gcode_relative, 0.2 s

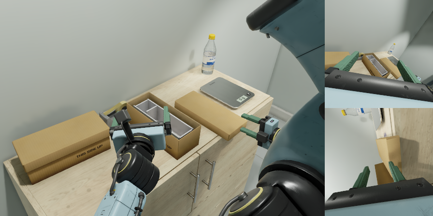R 349 -317 72, 99 1 -15, -15 0 -99, 55. L 410 145 328, 72 -69 -11, -67 -72 15, 110. Camera -23 504 782, 56 -56 -61, -69 -72 2

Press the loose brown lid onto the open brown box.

T1 G91 G1 X-3.0 Y0.4 Z-16.2 A-0.1 B-4.2 C0.4 S55.0
